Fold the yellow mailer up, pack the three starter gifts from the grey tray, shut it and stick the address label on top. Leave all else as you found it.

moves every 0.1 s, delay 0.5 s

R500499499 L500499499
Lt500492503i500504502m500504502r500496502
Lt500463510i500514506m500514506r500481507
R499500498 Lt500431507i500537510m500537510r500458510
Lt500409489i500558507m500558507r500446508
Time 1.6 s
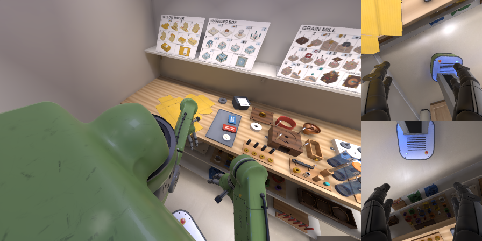C546 R548651284500600500442500581126t518426647i518574647m482574647r482426647e540616213 L509654361500600500558500419126t518574647i518426647m482426647r482574647e485616291 E554546

Lt500422476i500546504m500546504r500452503
Lt500455479r500469499
Lt500480487i500513499r500489499
Lt499486489i500520498m500509498r500498499
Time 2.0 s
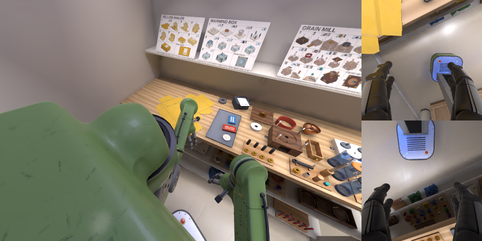C546 R548651284500600500442500581126t518426647i518574647m482574647r482426647e540616213 L509654361500600500558500419103t518552654i518433650m482433650r482564651e485616292 E554546

Lt495496495i500526489m500511491r500496491
Lt488511501i500525473m500509474r500494474
Lt486517501i500521457m500500458r500500458
Lt487518501i500514460m500495463r500501463
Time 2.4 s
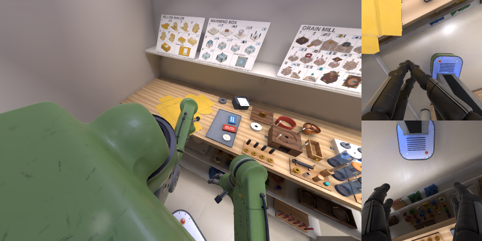C546 R547651284500600500442500581126t518426647i518574647m482574647r482426647e540616213 L509654361500600500558500419000t518478644i518469658m482483656r482513656e485616292 E554546

Lt494513501m500494476r500504475
Lt496508500i500496489m500496491r500503493
Li500497495m500498496r500503497
Lt499501500r500502498
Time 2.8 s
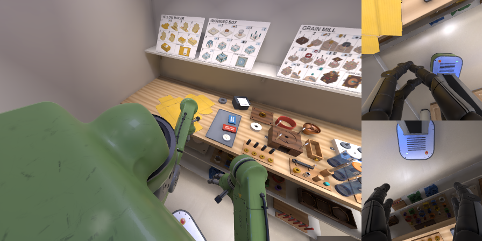C546 R547651284500600500442500581126t518426647i518574647m482574647r482426647e540616213 L509654361500600500558500419000t507487645i518484639m482495633r482507634e485616292 E554546

Rt500508503i500496502m500496502r500504502 Li500500498
Rt500537510i500481507m500481507r500519507
Rt500569507i500458510m500458510r500542510
Rt500591489i500447507m500447507r500553507 Lt500499501i500501499
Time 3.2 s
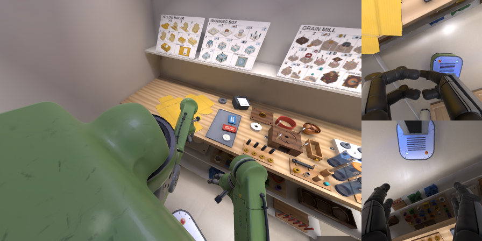C546 R547651284500600500442500581126t518426647i518574647m482574647r482426647e540616213 L509654361500600500558500419000t500501646i518489611m482490609r482510611e485616292 E554546

Rt500578476i500451502m500451502r500549502
Rt500545479i500470499m500470499r500530499 Lt501498500
Rt500520487i500489499m500494500r500506500 Lt501500500
Rt499514489i500482498m500497499r500503499
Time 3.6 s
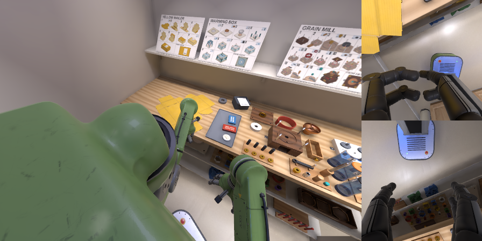C546 R547651284500600500442500581101t518448654i518564651m482564651r482436651e540616213 L509654361500600500558500419000t500501646i518488609m482489608r482511608e485616292 E554546

Rt496502497i500476489m500494492r500506492 Lt500501501
Rt488489501i500472473m500492473r500508473
Rt486483501i500481457m500498459r500502459
Rt486480501i500487458m500504461r500496461
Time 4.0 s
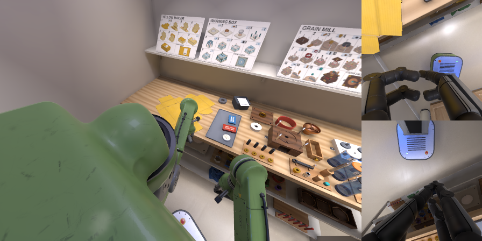C546 R547651284500600500442500581000t518523644i518532658m482513656r482487656e540616213 L509654361500600500558500419000t500499646i518489608m482489608r482511608e485616292 E554546

Rt494487500m500504478r500496478
Rt496492500i500504493m500503490r500497490
Rt498497500i500502497m500502496r500498496
Rt499500500i500500497
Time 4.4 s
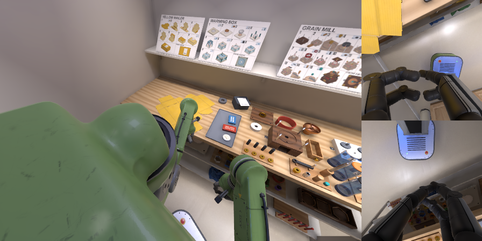C546 R547651284500600500442500581000t511517644i518523648m482506641r482494641e540616213 L509654361500600500558500419000t501500647i518489608m482489608r482511608e485616292 E554546

R501500499t500501500m500501499r500499499
R503501498500499499500
R507502497500498497500t500499501
R513504496500496495500t500501501i500499499
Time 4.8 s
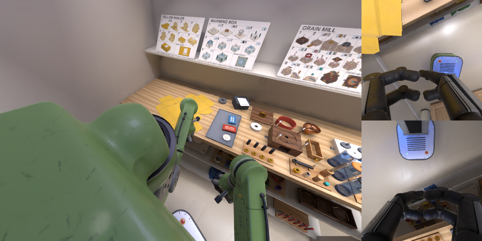C546 R547651284500600500442500581000t500498646i518512612m482510609r482490609e540616213 L509654361500600500558500419000t501500647i518489608m482489608r482511608e485616292 E554546

R518506495499494492500
R523507494498493490500
R528508493497491488500
R533508492496489487500
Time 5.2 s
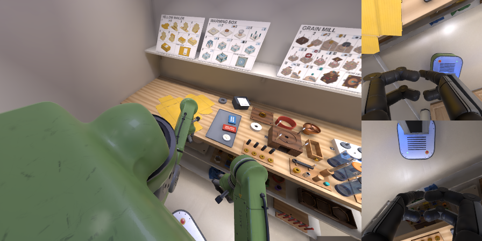C546 R549651284501600500441501581000t500499646i518512609m482511608r482489608e540616213 L509654361500600500558500419000t501500647i518489608m482489608r482511608e485616292 E554546

R538508490495487485500
R542507488493485483500
R545504487491484481500
R547501486489482479500
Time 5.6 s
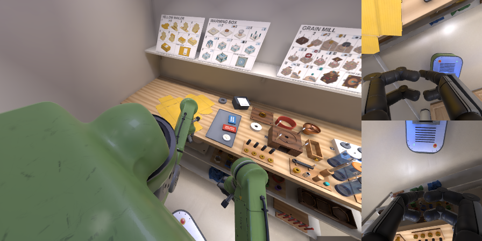C546 R559655282515599498433512573000t500500647i518511608m482511608r482489608e540618211 L509654361500600500558500419000t501500647i518489608m482489608r482511608e485616292 E554546

R549498484487480478500
R550495484484479478500
R549492484480478477500
R548488485477476475500e497511486
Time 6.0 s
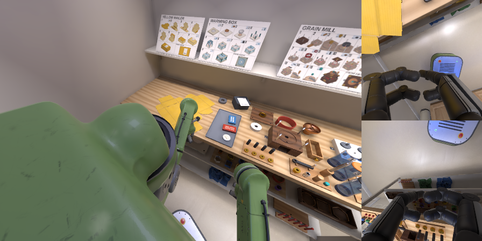C546 R575657278535593494425532559000t500500647i518511608m482511608r482489608e540620209 L509654361500600500558500419000t501500647i518489608m482489608r482511608e485616292 E554546

R545484486474475475500
R541481488470475475500
R535479491466475474500
R529479495463475474500
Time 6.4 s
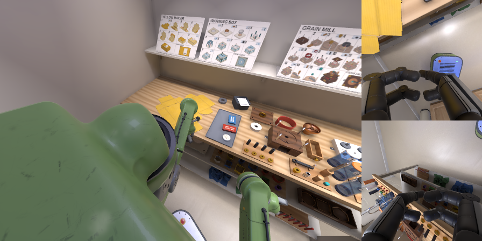C546 R597656272564577491427564526000t500500647i518511608m482511608r482489608e540623205 L509654361500600500558500419000t501500647i518489608m482489608r482511608e485616292 E554546

R522479500460475474500
R514483504457475474500
R506488509454475473500
R498494514452476473500
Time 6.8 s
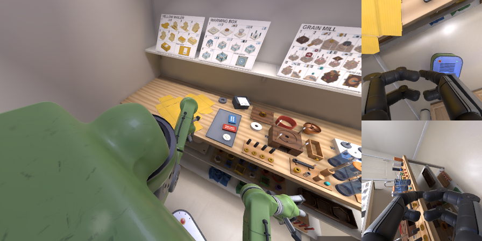C546 R617647267588546493454584472000t500500647i518511608m482511608r482489608e538625199 L509653361500600500558500419000t501500647i518489608m482489608r482511608e485615292 E554546

R491500521455476475500
R489502533465475479500
R489502544475474484500
R487501549481473488500
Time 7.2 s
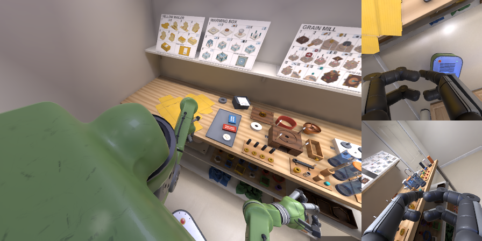C546 R626638269599512511502557418000t500500647i518511608m482511608r482489608e536626191 L509653361500600500558500419000t501500647i518489608m482489608r482511608e485615292 E554546

R484502548484473489500
R481504545485473489500
R478505541486473489500
R476501537487473488500
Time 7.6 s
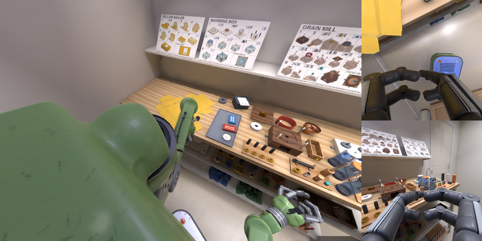C546 R623638282590495543543496410000t500500647i518511608m482511608r482489608e533626186 L509653361500600500558500419000t501500647i518489608m482489608r482511608e485615292 E554546

R476494532487473484500e506512513
R476488527487473480500
R474485523487472477500
R476491516487474477500
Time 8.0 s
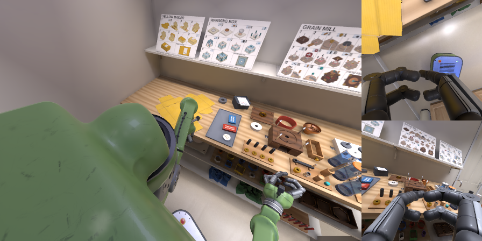C546 R615639302567496574569467436000t500500647i518511608m482511608r482489608e534629190 L509653361500600500558500419000t501500647i518489608m482489608r482511608e485615292 E554546

R478494509488476477500
R480497503488476476500
R482501497488477477500
R485504492488478477500
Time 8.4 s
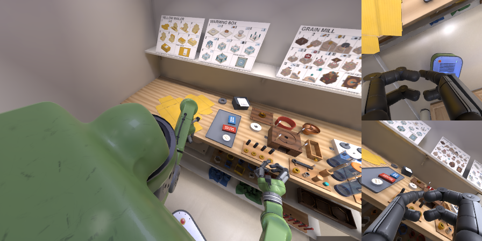C546 R604639316534500594575439473000t500500647i518511608m482511608r482489608e536636195 L509655361500600500558500419000t501500647i518489608m482489608r482511608e485617292 E554546

R489506488488478477500
R492509484488479478500
R495510481489480479500
R499510478489481479500
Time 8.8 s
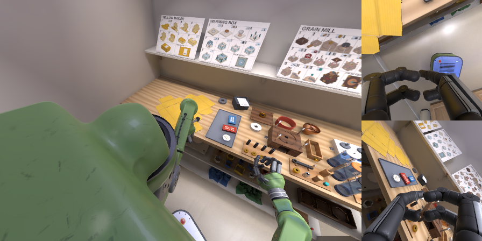C546 R595638320503512599552415509000t500500647i518511608m482511608r482489608e540635200 L509655361500600500558500419000t501500647i518489608m482489608r482511608e485617292 E554546

R502511475488482480500
R505511474488483481500
R508510473489484482500
R509510472490484484500
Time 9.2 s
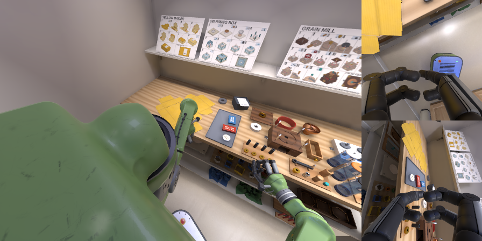C546 R590642314481532593516408535000t500500647i518511608m482511608r482489608e545634204 L509655361500600500558500419000t501500647i518489608m482489608r482511608e485617292 E554546

R511509472490485485500
R512508473490487486500
R513506474490488487500
R513505476491489488500e509498504
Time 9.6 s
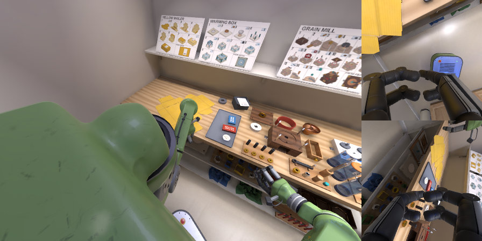C546 R591648304471553580479415548000t500500647i518511608m482511608r482489608e549632207 L509655361500600500558500419000t501500647i518489608m482489608r482511608e485617292 E554546

R512504478492491489500
R511503480493492491500
R511501481494493492500
R509502484495494493500
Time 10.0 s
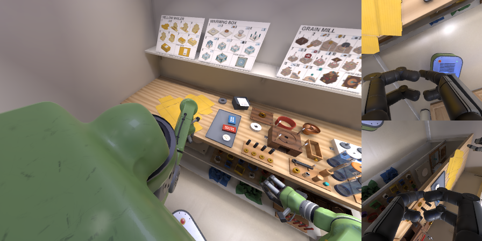C546 R595653292469569565452430552000t500500647i518511608m482511608r482489608e553630208 L509655361500600500558500419000t501500647i518489608m482489608r482511608e485617292 E554546

R507501487495495495500
R506500490496496496500
R504500494498498497500
R501500497
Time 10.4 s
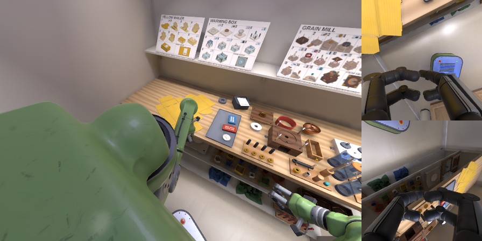C546 R601654282473580554436443552000t500500647i518511608m482511608r482489608e556628209 L509654361500600500558500419000t501500647i518489608m482489608r482511608e485616292 E554546

hold
hold
hold
hold
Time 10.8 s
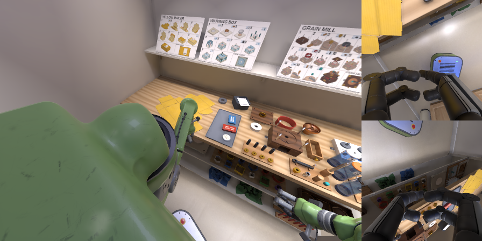C546 R604655277476585547428452550000t500500647i518511608m482511608r482489608e557626209 L509654361500600500558500419000t501500647i518489608m482489608r482511608e485616292 E554546

hold
R499499498
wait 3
L514500495501515499500
L529500492501531498500
L535499490501538498500
